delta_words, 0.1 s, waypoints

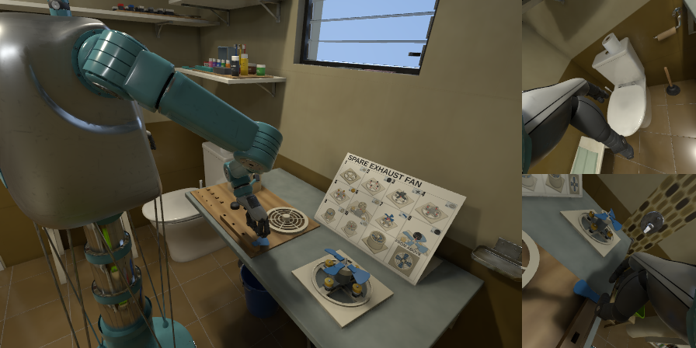R 9 553 717, 0 100 0, 59 0 -80, 15, tips 18 26 106, 17 68 108, 7 43 74. L -540 470 1222, 0 100 0, -28 0 -96, 96, tips 15 12 123, 21 -106 124, 4 -106 125. Base. Camera 627, 2 42 91, 100 -4 0

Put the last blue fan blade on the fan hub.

R left 1 down 1 away 1 tipaway 0 close 1t500500500m500500500 L down 1 tipaway 0 B500500500
